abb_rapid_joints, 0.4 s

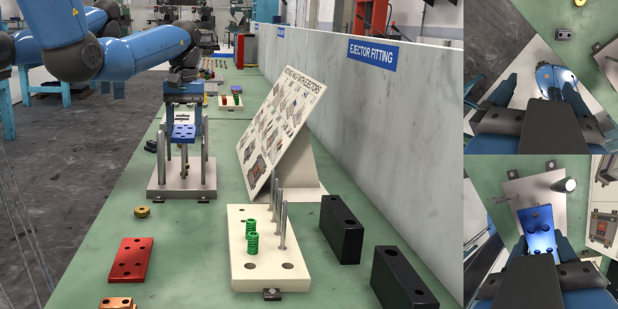R joints -23 14 87 0 -101 -32, 485 -41 131, -1 0 -100, 82 -57 -1, 55. L joints 10 2 111 0 -113 -10, 433 280 182, 0 0 -100, 0 -100 0, 94. Torso joints 832. Base. Camera -37 -916 398, 58 76 -31, 80 -60 2
T_ROB_R: MoveAbsJ [-23.2,13.8,86.9,0.3,-100.9,-32.0], vmax, fine, tool0;
T_ROB_R: g_MoveTo 55.4;
T_ROB_L: MoveAbsJ [10.3,2.4,110.7,0.0,-113.1,-10.3], vmax, fine, tool0;
T_ROB_L: g_MoveTo 94.0;
Set_torso [831.8];
Set_base [0.0,0.0,0.0];

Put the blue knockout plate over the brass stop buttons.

T_ROB_R: MoveAbsJ [-23.2,13.9,78.1,0.2,-92.2,-32.1], vmax, fine, tool0;
T_ROB_R: g_MoveTo 45.6;
T_ROB_L: MoveAbsJ [10.4,2.4,110.6,0.0,-113.1,-10.4], vmax, fine, tool0;
Set_base [0.0,-0.1,0.0];
